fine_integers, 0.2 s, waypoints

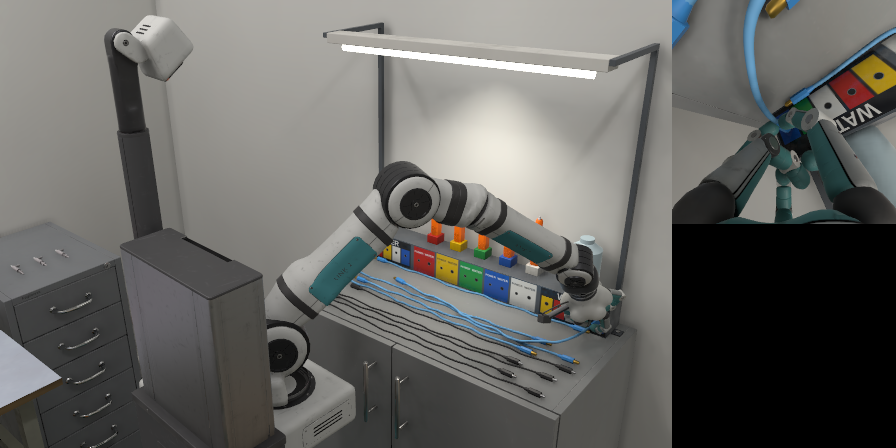R 739 -291 51, 60 5 -80, 80 5 60, 39, tips 0 28 100, 9 -10 144, 16 22 108, -16 22 108, -7 -13 143. Base. Camera -585 -857 875, 63 67 -39, 72 -70 -3
73908,-29103,5072,17980,19214,6486,3890,0,2813,9966,907,-1015,14379,1611,2171,10829,-1616,2186,10813,-721,-1273,14348,0,0,0

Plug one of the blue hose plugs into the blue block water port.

75254,-29104,5387,17648,18896,6870,3892,0,2809,9969,-1265,272,12700,1619,2168,10878,-1619,2195,10814,1304,266,12693,17,1,3
